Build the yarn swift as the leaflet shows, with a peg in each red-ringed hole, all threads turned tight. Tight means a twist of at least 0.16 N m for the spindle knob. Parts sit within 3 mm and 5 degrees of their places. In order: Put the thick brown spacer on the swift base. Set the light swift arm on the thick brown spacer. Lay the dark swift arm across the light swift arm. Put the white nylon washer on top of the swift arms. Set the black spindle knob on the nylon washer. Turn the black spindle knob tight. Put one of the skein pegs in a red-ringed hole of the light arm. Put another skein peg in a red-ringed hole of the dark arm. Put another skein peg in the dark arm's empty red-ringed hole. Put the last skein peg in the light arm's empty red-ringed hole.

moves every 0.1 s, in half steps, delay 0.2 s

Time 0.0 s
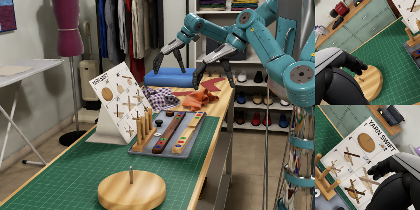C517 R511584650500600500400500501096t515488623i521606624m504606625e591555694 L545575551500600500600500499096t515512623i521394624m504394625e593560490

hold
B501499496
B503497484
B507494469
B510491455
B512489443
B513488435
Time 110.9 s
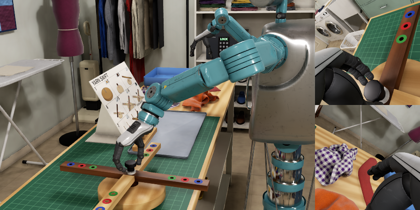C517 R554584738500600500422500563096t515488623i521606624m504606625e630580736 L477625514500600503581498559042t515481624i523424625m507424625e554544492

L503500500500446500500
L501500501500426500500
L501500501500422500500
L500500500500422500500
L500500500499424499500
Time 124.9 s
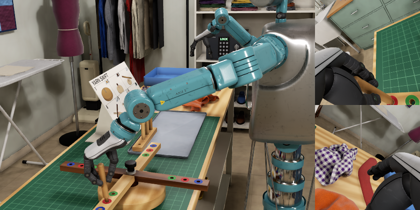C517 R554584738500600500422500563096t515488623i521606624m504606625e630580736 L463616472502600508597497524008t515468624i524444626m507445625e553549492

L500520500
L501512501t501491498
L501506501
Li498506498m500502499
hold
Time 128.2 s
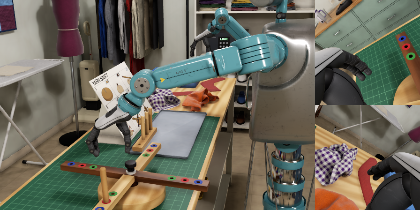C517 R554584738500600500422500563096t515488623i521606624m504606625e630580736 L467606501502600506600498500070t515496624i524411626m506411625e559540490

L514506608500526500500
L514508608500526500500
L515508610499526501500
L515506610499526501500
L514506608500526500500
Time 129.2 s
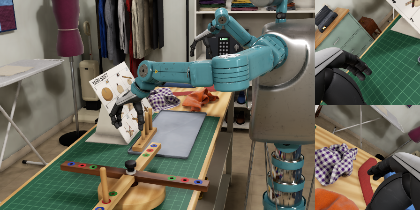C517 R554584738500600500422500563096t515488623i521606624m504606625e630580736 L475610562502600501588499453070t515496624i524411626m506411625e545555497

L515506607501526501500e450550550
L514506608501526501500e450552558
L516508609499526501500e449550566
L515508607499524501500
L513508601500520503500
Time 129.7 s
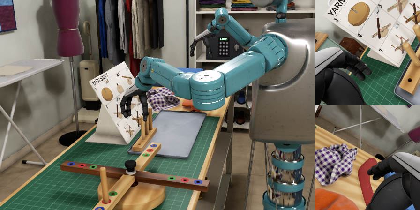C517 R554584738500600500422500563096t515488623i521606624m504606625e630580736 L479611590501600500575499433070t515496624i524411626m506411625e531569511

L513512593501516501500
L510514577501510501500
L509518561
L506522540
L503522521500500500500
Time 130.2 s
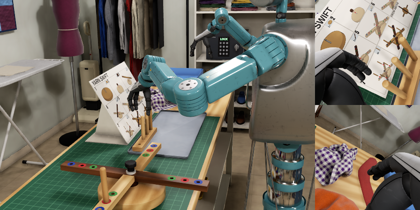C517 R554584738500600500422500563096t515488623i521606624m504606625e630580736 L482615613500600500566500425070t515496624i524411626m506411625e523578528

L501514507
hold
hold
L500512497t501496500i500502500m500503500
L500526497t501491500i500508500m500508500
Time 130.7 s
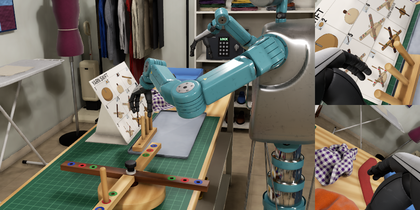C517 R554584738500600500422500563096t515488623i521606624m504606625e630580736 L482618616500600500566500425070t515496624i524411626m506411625e523580530

L500540497t500487500i500511500m500512500
L500546500t500488500i500511500m500512500
L500548500t500489500i500512500m500512500
L500542500t500490500i500513500m500512500
L500534500t500491500i500513500m500513500
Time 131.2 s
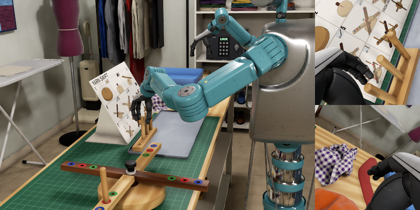C517 R554584738500600500422500563096t515488623i521606624m504606625e630580736 L482628615500600500566500425041t515482624i524425626m506425626e525584530

L500526500t500491500i500513500m500513500
L500514500t500490500i500507500m500506500
Lt500490500i500506500m500506500
Lt500496499i499504499m500504499
Lt501491497i499509498m500508497
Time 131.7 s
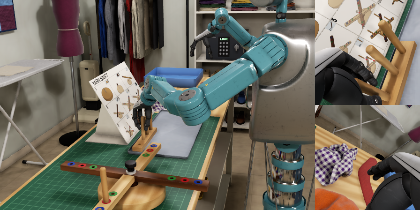C517 R554584738500600500422500563096t515488623i521606624m504606625e630580736 L482633615500600500566500425012t515467625i524441626m506441626e526586530

L500498500t502484494i498511496m500510495
L500484500t502483494
L499468499
L502452496m499507497
L502442490t501485495i498508497
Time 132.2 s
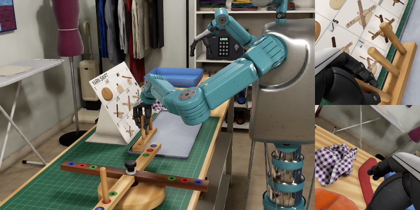C517 R554584738500600500422500563096t515488623i521606624m504606625e630580736 L482630615500600500566500425007t515466624i524444625m507444625e525585530

L507442478501502501500t501486495e497466473
L512450462
L517458447500504500500t501487495i498507497
L521464433500504500500m499506497
L528474417500506500500
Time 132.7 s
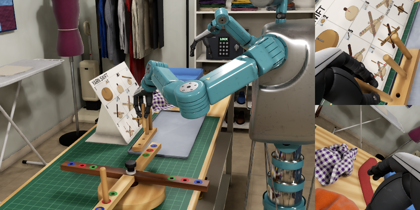C517 R554584738500600500422500563096t515488623i521606624m504606625e630580736 L485616608499600500565501424007t515466624i524444625m506444625e526577521

L531480405500506500500t502485495i498509497m500507497
L533484398501506501500t502484495
L533486396501506501500m500508497
L534488394499506501500m499508496
L534488394499506501500
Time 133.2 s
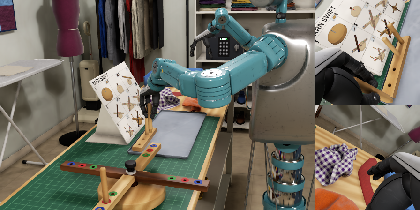C517 R554584738500600500422500563096t515488623i521606624m504606625e630580736 L493611583497600501560503420007t515466624i524444626m507444625e542559499

L534488394500506500500
L533488393500504500500t501486495m500506497e589410474
L532488391501504501500e590434481
L533488393501506501500e592460483
L533488393499506501500e589486485
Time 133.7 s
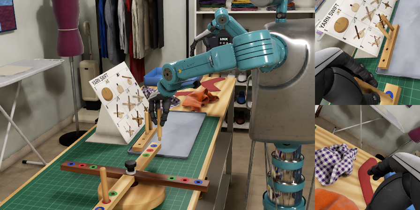C517 R554584738500600500422500563096t515488623i521606624m504606625e630580736 L502607555496600501557504418007t515466624i523444626m506444625e566534489

L533488396499506501500e587504487
L533488396501508501500e581512489
L534488394501508501500e574516493
L534490394499506501500
L533494398499506501500
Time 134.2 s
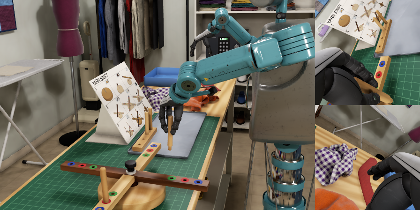C517 R554584738500600500422500563096t515488623i521606624m504606625e630580736 L510604527494600503552506415007t515466624i523444626m506444625e588535486

L529500410500506500500
L526510421500504500500
L519522437
L513532454
L507534475
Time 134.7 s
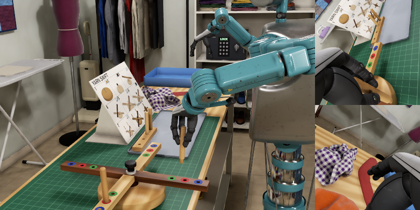C517 R554584738500600500422500563096t515488623i521606624m504606625e630580736 L518606504493600503549507413007t515466624i523444626m506444625e598540485

L503530489
L500518497
hold
hold
hold
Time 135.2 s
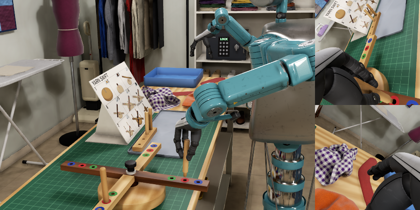C517 R554584738500600500422500563096t515488623i521606624m504606625e630580736 L519612501493600503549506413007t515466624i523444626m506444625e597543485

L500502500
L500506503
L500510503
L500512500
L500512500
L500512500
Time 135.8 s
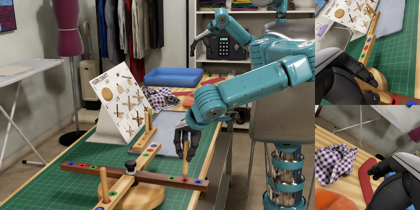C517 R554584738500600500422500563096t515488623i521606624m504606625e630580736 L519614501493600503549506413007t515466624i523444626m506444625e597543485

L500516500
L500520500
L500520500
L499520499
L500514500
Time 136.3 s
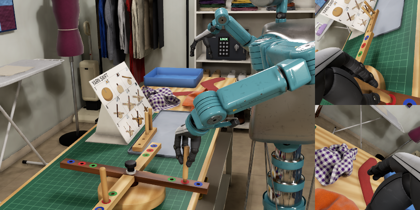C517 R554584738500600500422500563096t515488623i521606624m504606625e630580736 L519617501493600503549506413007t515466624i523444626m506444625e596545485

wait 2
L500502500
hold
L500508500
L500514500
L500516500
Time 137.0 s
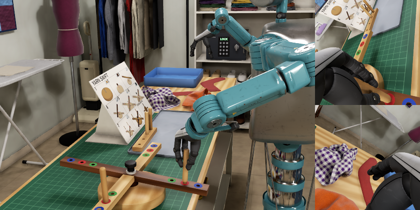C517 R554584738500600500422500563096t515488623i521606624m504606625e630580736 L518619501493600503549506413007t515466623i523444625m506444625e595546484

L500514500
L500510500
hold
hold
Lt501484495m500507497
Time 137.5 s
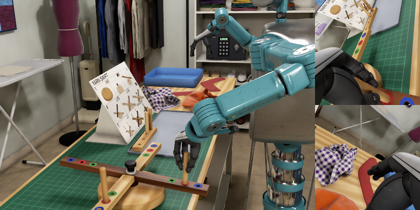C517 R554584738500600500422500563096t515488623i521606624m504606625e630580736 L518621501493600503549506413007t515466623i523444625m506444625e595547484

Lt501488496i499507497m500505498
L501504499t500496499i500502499m500502499
L501498499t500501500i500499500m500499500
L500484500t500501500i499498500m500499500
L499466501t500502500i499498500m500498500
L501446501t500502500i500498500m500498500
L501434501t500506500i500493500m500493500
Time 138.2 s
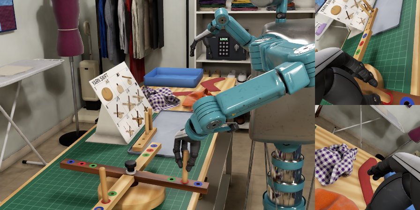C517 R554584738500600500422500563096t515488623i521606624m504606625e630580736 L518618501493600503549506413012t515468624i523442625m506442625e596545485

L498432507t500511500i500487500m500487500
L495440515500498500500t500515501i500483500m500483500e505470506
L491452532t500518501i500482500m500482500
L487464549500498497500t500519500i500482500m500482500
L482478567500496497500t500513500m500487500
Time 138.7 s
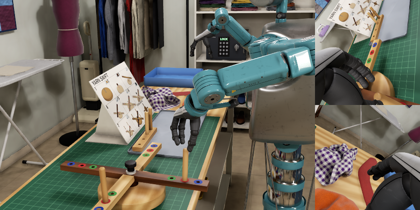C517 R554584738500600500422500563096t515488623i521606624m504606625e630580736 L517602505493600502549505413046t515484625i523423626m506424625e598538486

L478490584499496499500t500505500
L474502598500496500500
L472510607501494499500
L471512609501494499500
L471514609499494499500
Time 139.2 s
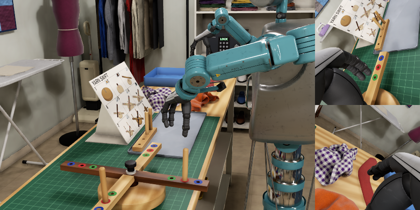C517 R554584738500600500422500563096t515488623i521606624m504606625e630580736 L512600524495600501553504415069t515496625i523412626m506411625e593533486

L471514609
L472514610501496499500
L472514610501494499500
L471514612501494499500
L471514612501494499500
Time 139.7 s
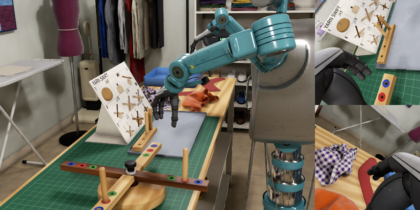C517 R554584738500600500422500563096t515488623i521606624m504606625e630580736 L504604556497600500557502418069t515495625i523411626m506411625e567529490

L471514609501494499500
L468514606500494500500
L467512607500492500500
L468512611500492500500e417658593
L472512613500494500500
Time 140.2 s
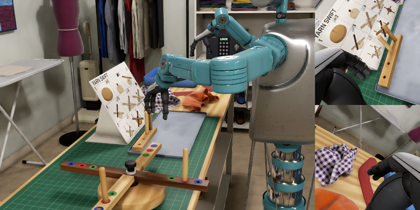C517 R554584738500600500422500563096t515488623i521606624m504606625e630580736 L496607585499600500561501421069t515495625i523411626m506411625e542564500

L474512612500496500500
L474514609500496497500
L474516606
L477518598500498500500
L481520581
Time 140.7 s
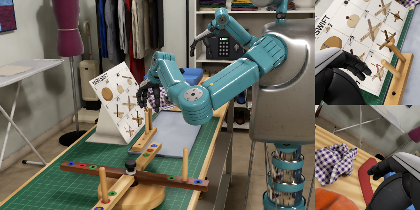C517 R554584738500600500422500563096t515488623i521606624m504606625e630580736 L489611614501600500565499424069t515495625i523411626m506411625e525585530

L484522563
L489526542
L496526522
L500516508
L499506501
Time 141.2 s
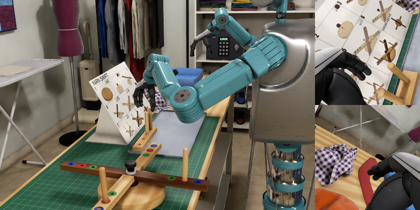C517 R554584738500600500422500563096t515488623i521606624m504606625e630580736 L485617629500600499565499424069t515495625i523411626m506411625e522589544

hold
hold
L503512497t500498500i500502500m500503500
L503524497t500493500i500508500m500508500
L503538497t500489500i500511500m500512500
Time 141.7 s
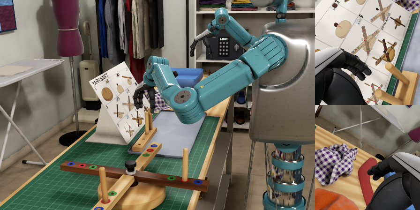C517 R554584738500600500422500563096t515488623i521606624m504606625e630580736 L485619629500600500565500424069t515495625i523412626m506411625e523590544

L501546499t500490500i500511500m500512500
L500548500t500490500i500512500m500512500
L500542500t500490500i500512500m500512500
L500534500t500490500i500513500m500512500
L501524501t500489500i500513500m500512500
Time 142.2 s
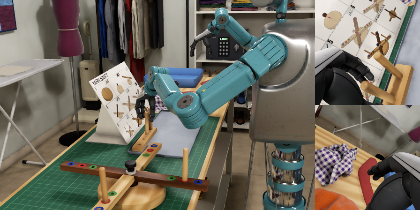C517 R554584738500600500422500563096t515488623i521606624m504606625e630580736 L486630629500600500565500424036t515481625i523429626m506430625e526594543

L500512500t500488500i500506500m500507500
L500504500t500489500i500506500m500505500
Lt500497499i500504499m500502499
Lt501493497i499508498m500506498
L500498500t502486494i498511496m499509496
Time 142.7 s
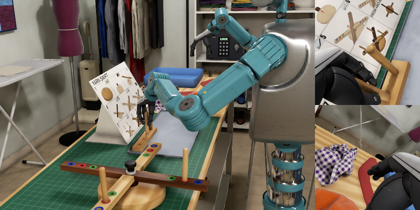C517 R554584738500600500422500563096t515488623i521606624m504606625e630580736 L486633629500600500565500424011t515467625i524441626m506441625e527595543

L500484500t502482494
L499468499500498500500t502482494i498510497
L495460491m500507497
L491458481500498500500i498511496
L481464461500494500500t503484494
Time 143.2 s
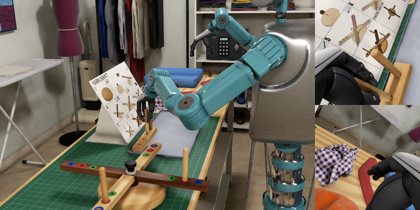C517 R554584738500600500422500563096t515488623i521606624m504606625e630580736 L485628628500600500566500425007t514465624i524443626m506444624e526594543

L468470440499490499500t502488496i498510496m500505498
L459478418499486499500t502491497i498507497m500503498
L453482408499482499500m500503499
L452486404497482497500t502491497e509468441
L450486402497482497500t502490497
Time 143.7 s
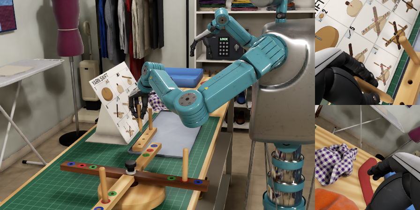C517 R554584738500600500422500563096t515488623i521606624m504606625e630580736 L478621614501600500572499430007t515466624i524443626m506444624e525589535

L449486401499482499500
L451488399499482499500t502489496i499508497m500504498
L451486399497480500500t502488496i498509497
L450486402496480498500t502487496m500505498
L450488402497482497500t502486496i498510497
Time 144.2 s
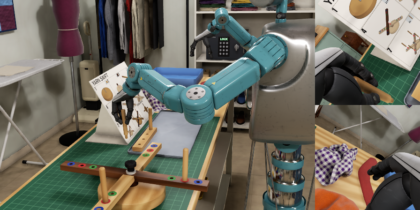C517 R554584738500600500422500563096t515488623i521606624m504606625e630580736 L464616585503600498583497445007t515466623i524443625m506445624e529580518

L449486401499482499500t502484495i498511496m500506497
L451488399499482499500m500507497
L450486402499482499500m500506497
L450486402497482497500t503486495i497510496
L450488402497482497500t503487496
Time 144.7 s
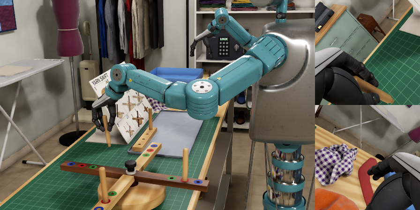C517 R554584738500600500422500563096t515488623i521606624m504606625e630580736 L451613558506600498591494460007t515466624i525444626m507444625e531574513

L453490408499482499500t503488496i498509496m499505497
L457490415497486500500t502488496
L465492427497490500500i498509497m500505498
L471498440t502486495m500505498
L478504458t503484495i497511496
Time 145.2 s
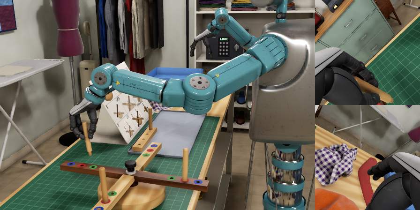C517 R554584738500600500422500563096t515488623i521606624m504606625e630580736 L440610537508600497596492472007t515466624i525444625m506445624e528572516

L485508474t503485495
L492508488t502486495
Lt502487496i497510496
hold
hold
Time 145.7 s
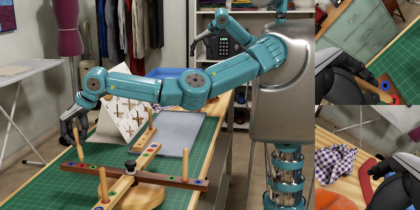C517 R554584738500600500422500563096t515488623i521606624m504606625e630580736 L435612529508600497596492473007t515466624i524443626m506445624e525570520

L500502500501500501500t503487496m500505498
L499506501
L499508501501500501500t502492498i498507497m500502499
L499512501
L500512500
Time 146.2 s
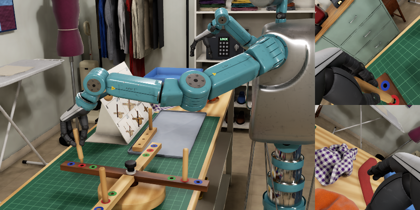C517 R554584738500600500422500563096t515488623i521606624m504606625e630580736 L435612529507600498596493473007t515466624i524443626m506445624e525571519

L500512500
L500516500
L500520500t502490497i499508498
L501522501
L503520500i499508497m500503499
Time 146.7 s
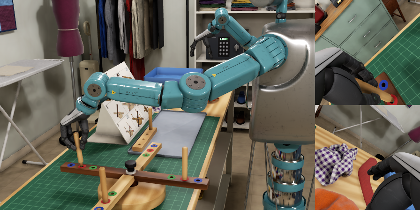C517 R554584738500600500422500563096t515488623i521606624m504606625e630580736 L435617529507600498596493473008t515467624i524443625m506445624e526572520

L501518499t502490497i498508497
Lt502488496i498509496
L500512500t502486495m500504498
Lt502485495i498509496
L501508499t502483494i497510496m500505497
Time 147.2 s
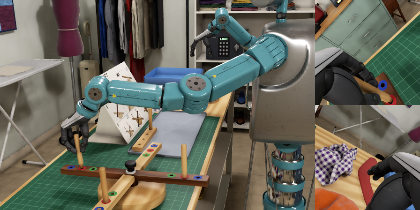C517 R554584738500600500422500563096t515488623i521606624m504606625e630580736 L435618529506600498596494473007t515467624i524444625m506445624e526573520

L501496499
L500484500i497511496
L500478500m499506497
L500480500t501489497i498509497m500503499
L500490500
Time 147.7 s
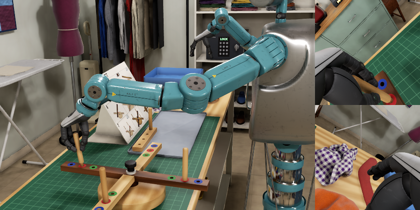C517 R554584738500600500422500563096t515488623i521606624m504606625e630580736 L435616529507600498596493473007t515466623i524444625m506445624e526572519

hold
Lt501489497
hold
Lt501490497i498508497
L499502499
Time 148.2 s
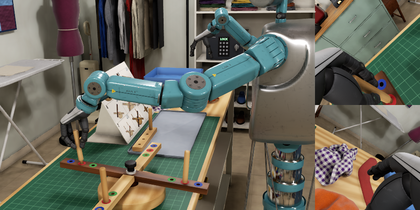C517 R554584738500600500422500563096t515488623i521606624m504606625e630580736 L435614529507600498596493473007t515467624i524444625m507445624e526572519

L497506497t501491497
L497510500
L499512501
L500516500
L500520500t502489497
L500522500
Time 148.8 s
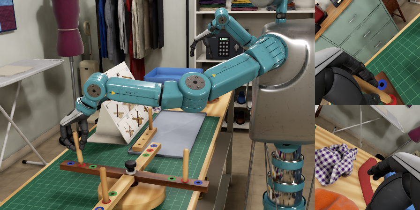C517 R554584738500600500422500563096t515488623i521606624m504606625e630580736 L435616528507600498596493473008t515467624i524444625m507445624e525572520

L500522500i498509497m499504498
L501514499
Lt502488497
Lt502486496i497510496m500505498
Lt502485496
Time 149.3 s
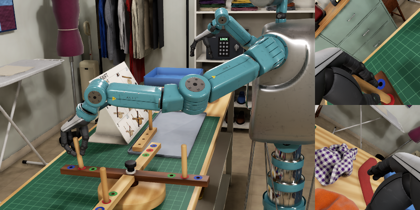C517 R554584738500600500422500563096t515488623i521606624m504606625e630580736 L435621528507600498596493473007t515467624i524444625m506445624e526574520

L500502500
L500504500t502487496
L500508500
L500510500t502489496i498509496m500504498
L499510501t502489497m500503498
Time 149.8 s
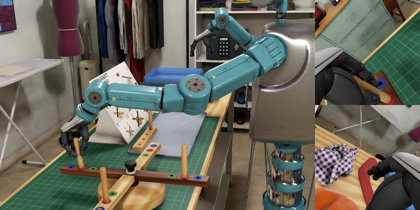C517 R554584738500600500422500563096t515488623i521606624m504606625e630580736 L435621528507600498596493473007t515467624i524444626m506445624e526574520

Lt502490497
Lt502486496m500504498
Lt503484495i497510496
Lt503483495m500505498
L500504500t502487496i498508497m500504498
L500502500t501496499i500503499m500501499
L500496500t500501500i501500500m500499500
L500484500t500502500i500499500e505486490
